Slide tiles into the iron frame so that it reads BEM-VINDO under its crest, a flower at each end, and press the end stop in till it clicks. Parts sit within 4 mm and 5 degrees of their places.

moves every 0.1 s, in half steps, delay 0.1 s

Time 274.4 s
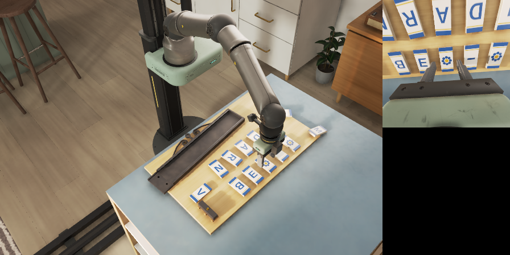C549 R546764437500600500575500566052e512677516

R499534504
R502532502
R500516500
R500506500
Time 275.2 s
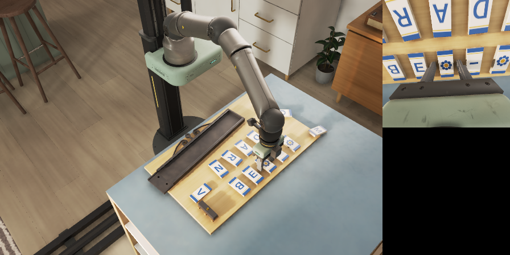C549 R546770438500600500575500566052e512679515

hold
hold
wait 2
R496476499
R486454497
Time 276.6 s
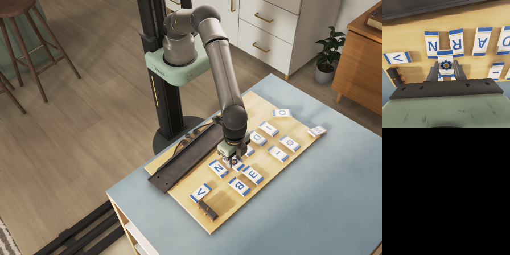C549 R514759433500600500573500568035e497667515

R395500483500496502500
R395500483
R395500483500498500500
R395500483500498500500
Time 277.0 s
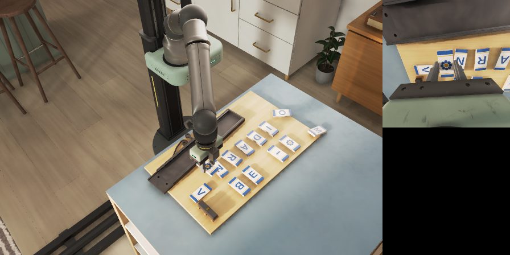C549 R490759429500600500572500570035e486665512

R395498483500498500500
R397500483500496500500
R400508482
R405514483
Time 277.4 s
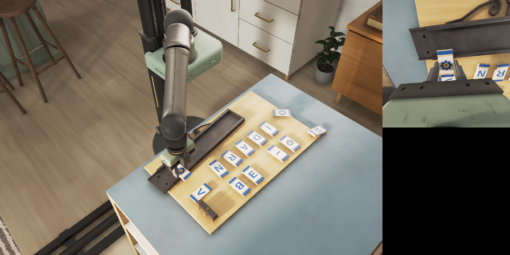C549 R467759426500600500570500571035e474667509

R429522488
R456528494500498500500
R482526496
R494520499
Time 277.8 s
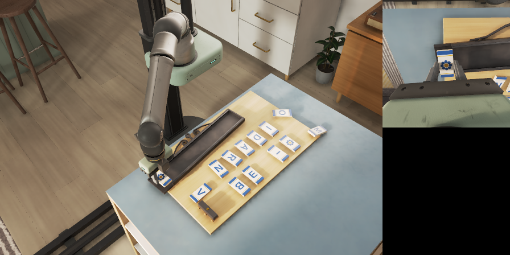C549 R452764423500600500569500572035e466672506

R500510500
hold
R500500500
hold
hold
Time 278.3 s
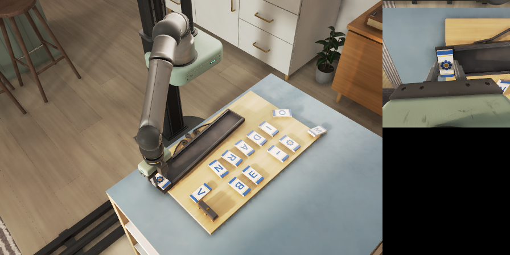C549 R451767423500600500569500572035e465673505

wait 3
R500508500
R500514498500500500510
R500512498500500500508
hold
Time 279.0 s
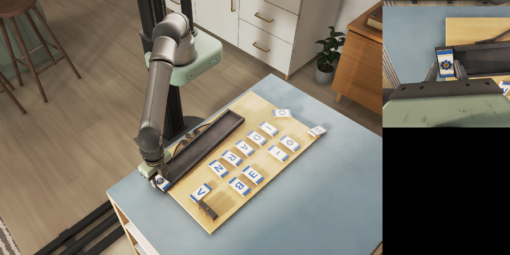C549 R451769422500600500569500572045e465674505

hold
R502500502
R510500510
R520500519
R534500532
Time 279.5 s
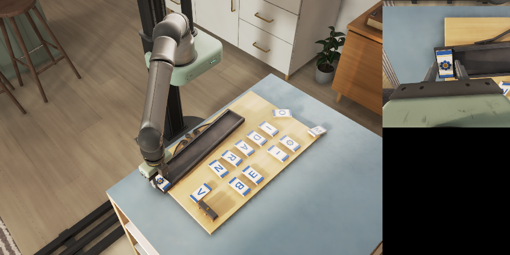C549 R452769424500600500569500572043e466673505

R541500544
R536498539
R525498526
R513500513
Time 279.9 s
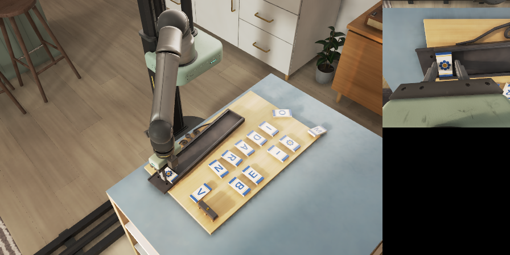C549 R460769431500600500569500572043e470666510

hold
hold
hold
hold
R503476503500500500509
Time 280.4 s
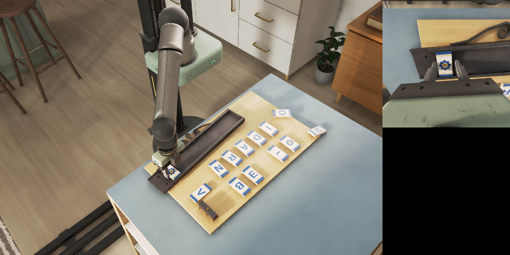C549 R461769433500600500569500572043e471664510

R514454509500498500500
R543454528500492500500
R572470545500488500500
R587484552500486500500
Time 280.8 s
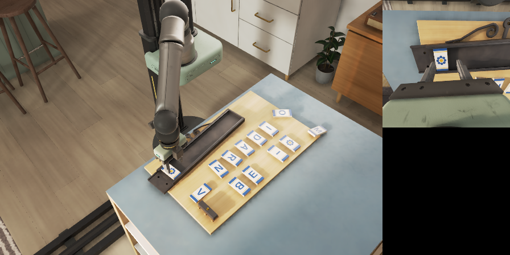C549 R466762436500600500567500574052e473659515

R590494555500486500500e545468539
R592498555500484500500
R594498556502482500500
R592500557502482500500
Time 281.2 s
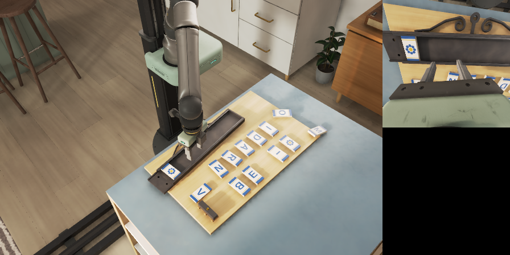C549 R485759447500600499559501581052e482651523

R594502558500482500500
R592500555500480500500
R590500555500480500500
R592500555500480498500
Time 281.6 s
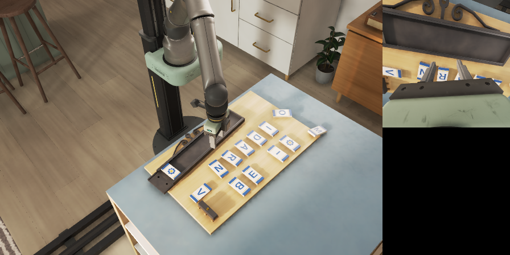C549 R506759460500600500546501589052e490647531

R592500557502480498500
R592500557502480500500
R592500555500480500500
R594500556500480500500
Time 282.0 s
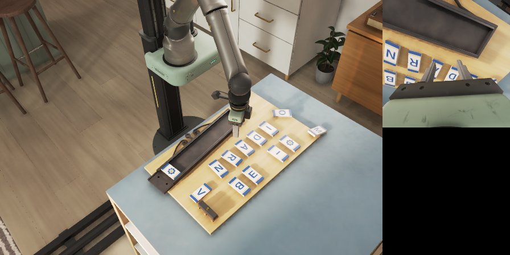C549 R526759472500600500532500595052e497645537

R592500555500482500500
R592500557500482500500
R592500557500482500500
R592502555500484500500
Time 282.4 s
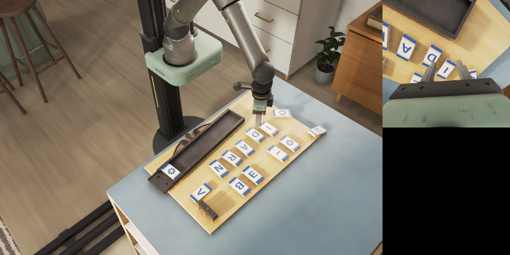C549 R547759484500600500518500598052e505645542

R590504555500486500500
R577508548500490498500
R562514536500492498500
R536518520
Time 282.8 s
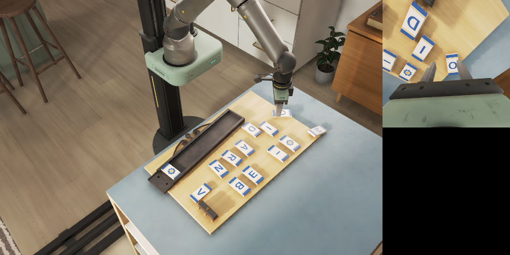C549 R566760496500600500508500600052e513648545

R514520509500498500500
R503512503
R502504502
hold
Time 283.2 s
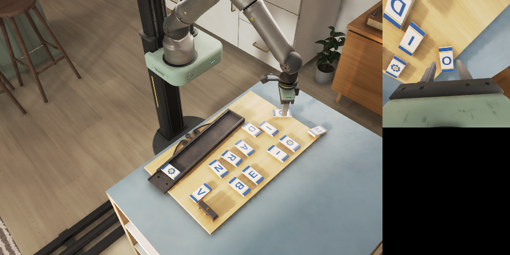C549 R571764499500600500505500600052e517650545

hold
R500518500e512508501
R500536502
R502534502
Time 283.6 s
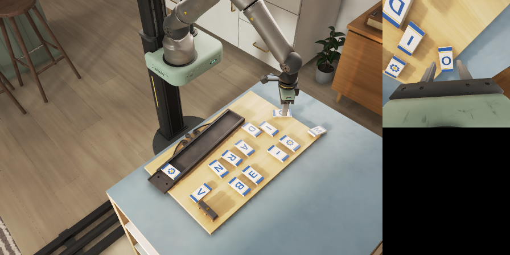C549 R571765499500600500505500600052e518651545

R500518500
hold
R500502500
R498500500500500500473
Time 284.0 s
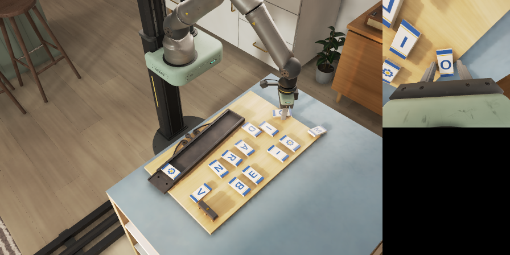C549 R571770499500600500505500600052e519653544

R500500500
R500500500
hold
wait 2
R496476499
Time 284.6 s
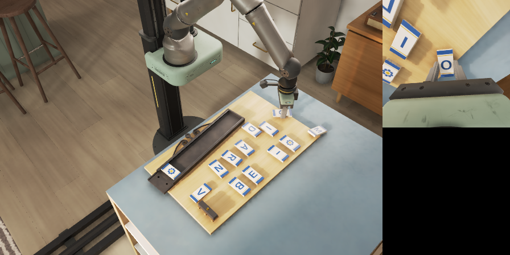C549 R571770499500600500505500600035e519653544

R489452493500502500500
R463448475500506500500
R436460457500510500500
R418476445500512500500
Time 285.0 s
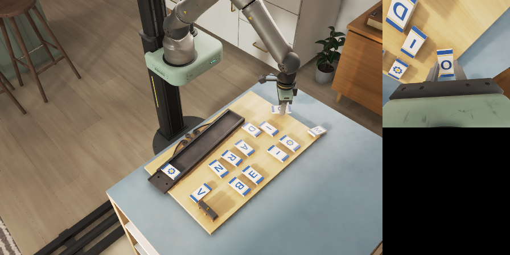C549 R567763497500600500507500600035e515649546

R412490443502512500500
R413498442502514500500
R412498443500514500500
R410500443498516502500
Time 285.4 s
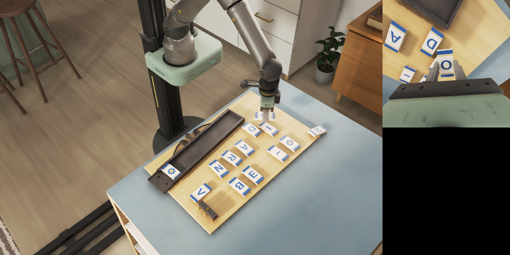C549 R549759485500600501517499599035e506645542

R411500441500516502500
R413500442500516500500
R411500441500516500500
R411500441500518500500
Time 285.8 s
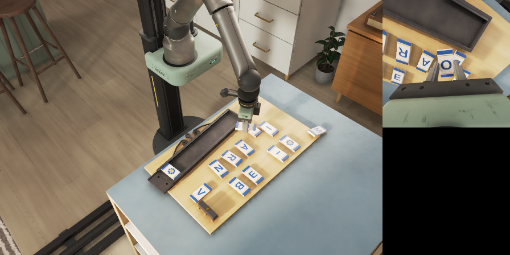C549 R529759472500600500529500596035e498645537

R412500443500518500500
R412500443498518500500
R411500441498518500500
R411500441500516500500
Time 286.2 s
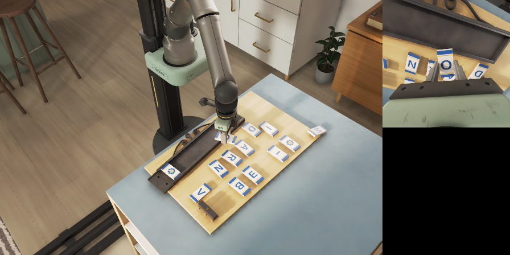C549 R509759460500600500541500591035e490647530

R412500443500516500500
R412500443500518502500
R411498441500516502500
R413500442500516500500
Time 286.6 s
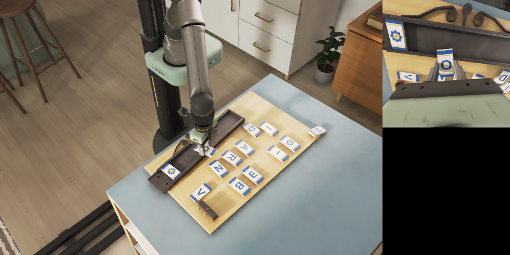C549 R490759447500600500553500585035e483652523

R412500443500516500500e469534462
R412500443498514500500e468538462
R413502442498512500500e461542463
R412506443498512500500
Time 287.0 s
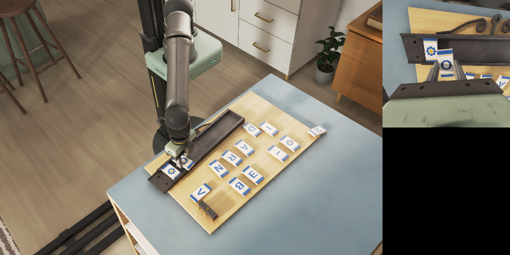C549 R470759435500600500562500578035e475659515

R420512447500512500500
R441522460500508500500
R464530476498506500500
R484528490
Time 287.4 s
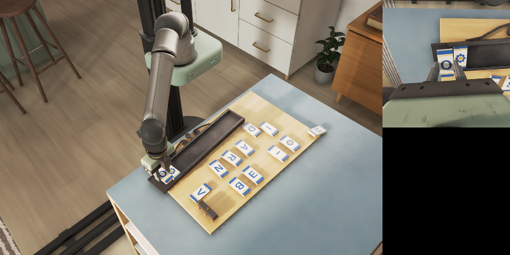C549 R453762424500600500569500573035e467670507

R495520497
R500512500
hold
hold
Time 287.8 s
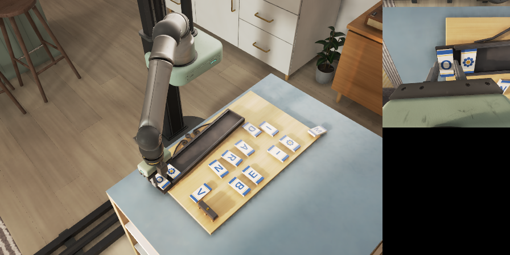C549 R451767422500600499570500572035e465673505

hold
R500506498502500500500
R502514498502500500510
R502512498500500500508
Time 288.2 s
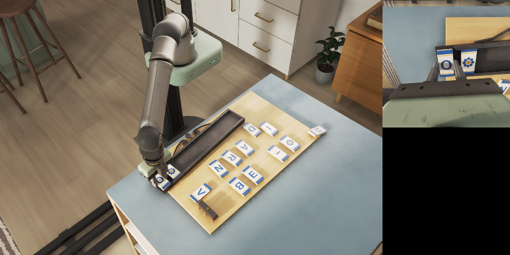C549 R451768422500600500570500572035e465674505

hold
R500500500
hold
hold
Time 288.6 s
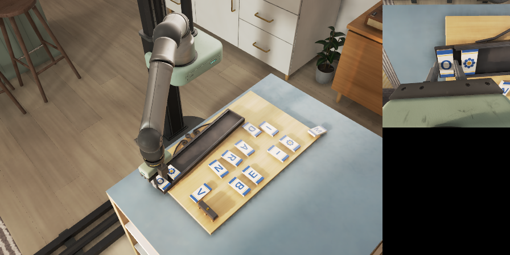C549 R451769422500600500570500572043e465674504

R502500502
R508500510
R516500520
R531498534
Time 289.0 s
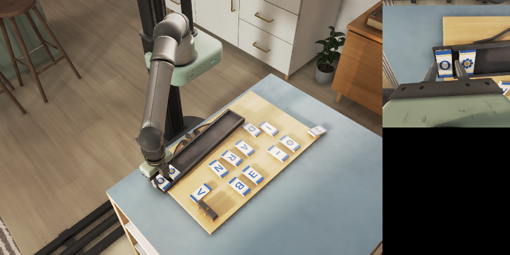C549 R452769424500600500570500572043e466673505

R541498544
R538500539
R524500528
R513500513
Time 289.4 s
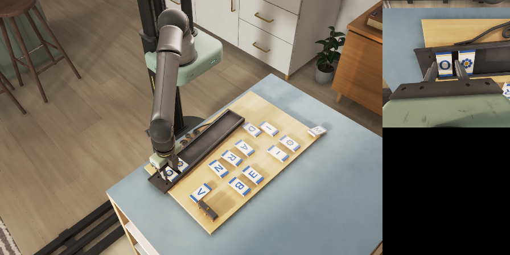C549 R460769432500600500570500572043e470666510

hold
hold
hold
R503476503500500500509
R512454509
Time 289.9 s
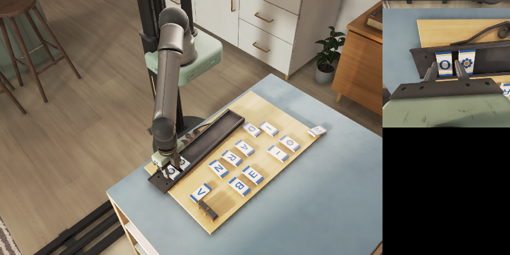C549 R461769433500600500570500572043e471664511

R539454527
R568470544502502500500
R584484554
R585494558500502500500
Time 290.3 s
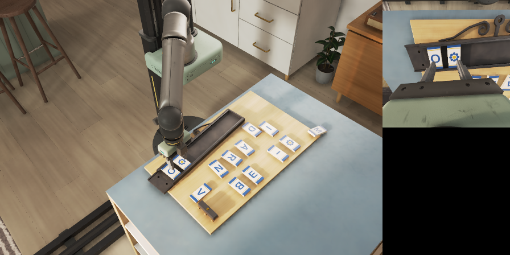C549 R470760438500600500570500571052e476657517

R587498558500504500500
R587498558
R587500558500502500500
R587500558500504500500e545480539
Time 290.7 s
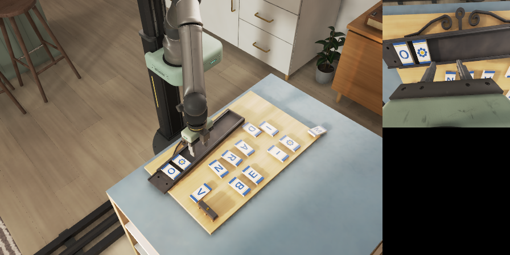C549 R489759451500600500571500570052e485650526

R589500559502504500500e545484537
R590500557502504500500e539486535
R586500556e535488535
R587500558500502500500e535490535
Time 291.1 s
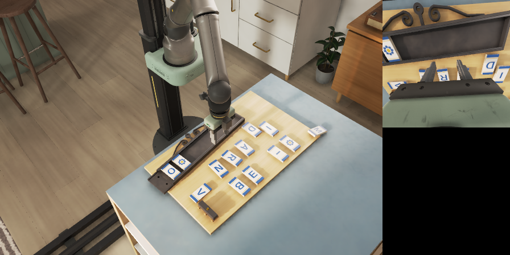C549 R509759463500600500574500568052e494646534

R587500558500502500500e535492535
R584504556500502500500
R573510549500502498500
R557514537500502498500
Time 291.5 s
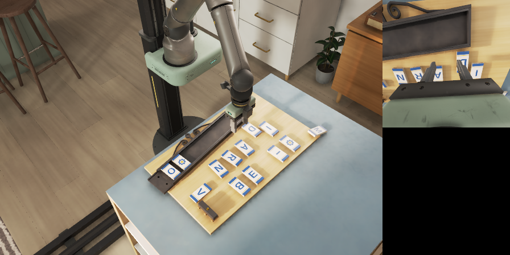C549 R528760476499600500575501567052e502644541

R534518522
R514520509
R503514503
hold
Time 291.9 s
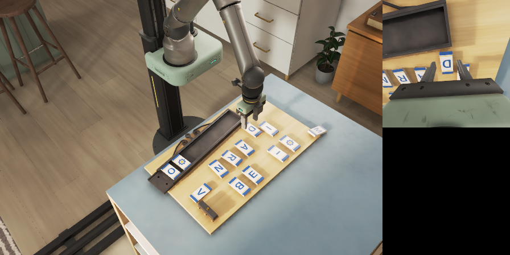C549 R536763481500600500575500566052e506645543

hold
hold
hold
R500518500
R498534500
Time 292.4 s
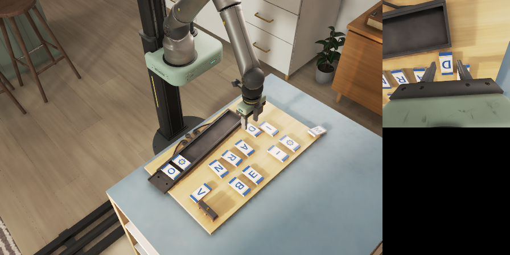C549 R536764481500600500575500566052e506645542

R500532498
R500518500
R500508500
hold
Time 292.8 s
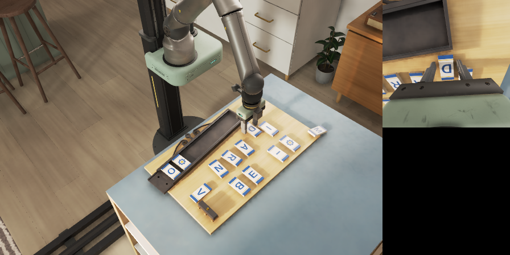C549 R536770481500600500575500566052e508648540

hold
R500500500500500500473
hold
hold
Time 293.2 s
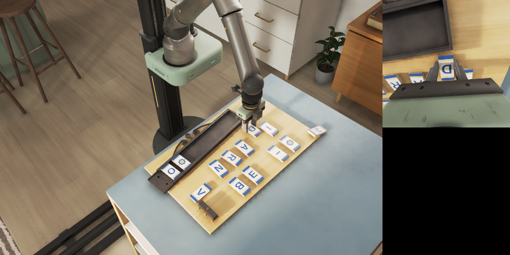C549 R536770481500600500575500566035e508648540

hold
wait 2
R496476499500506500500
R489454493500516500500
R467448474500536500500
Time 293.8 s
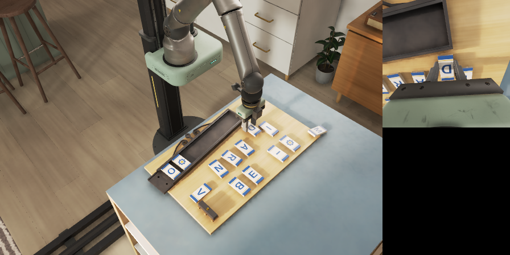C549 R535767481500600500578500563035e507647540

R443460454502556500500
R427476443502568500500
R419490441500576500500
R417498439500584502500
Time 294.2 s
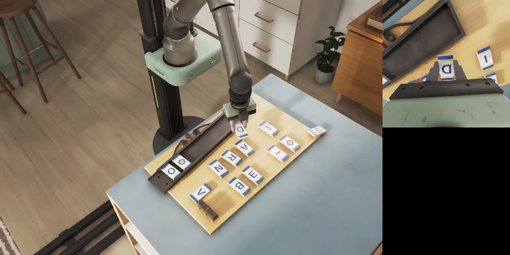C549 R522760471500600501597500524035e503645540

R417498439500590502500
R420500437498592502500
R419500439498594500500
R419500441500594500500
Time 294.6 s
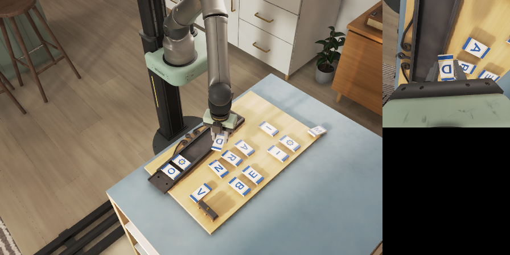C549 R504759458500600500590500456035e503650534

R421500441500594500500
R421500439500594500500e501542457
R421500439498594502500
R419502439498592502500
